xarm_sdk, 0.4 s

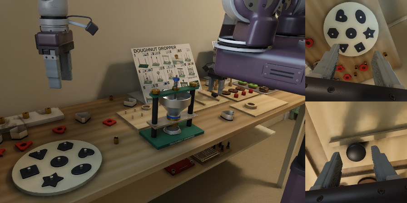R 408 -389 53, 0 1 -100, 98 -18 0, 54. L 404 475 290, 0 0 -100, -64 76 0, 60. Base. Camera -169 740 480, 63 -68 -38, -72 -69 3
right.set_servo_cartesian([407.7, -388.9, 53.5, 180.0, -0.3, 79.8])
right.set_gripper_position(492)
left.set_servo_cartesian([403.9, 475.1, 290.4, 179.7, 0.0, -139.8])
left.set_gripper_position(542)
base.move(0.0, 0.0, 0.0)

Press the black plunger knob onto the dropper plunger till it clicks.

right.set_servo_cartesian([407.4, -389.2, 35.8, 179.7, -0.2, 79.9])
